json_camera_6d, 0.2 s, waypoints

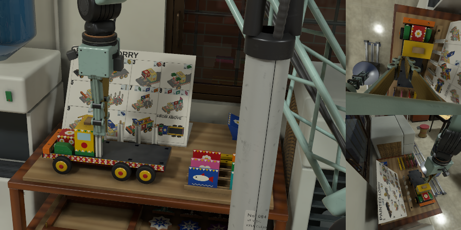R -199 30 1398, -5 91 40, 15 -39 91, 13. Camera 756, 4 -92 -40
{"arm": {"position": [-0.199, 0.030, 1.398], "rotation": [-0.988, -0.102, 0.117, 0.149, -0.392, 0.908], "gripper": 0.013}}

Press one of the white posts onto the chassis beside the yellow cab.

{"arm": {"position": [-0.197, 0.027, 1.396], "rotation": [-0.988, -0.102, 0.117, 0.149, -0.394, 0.907], "gripper": 0.019}}
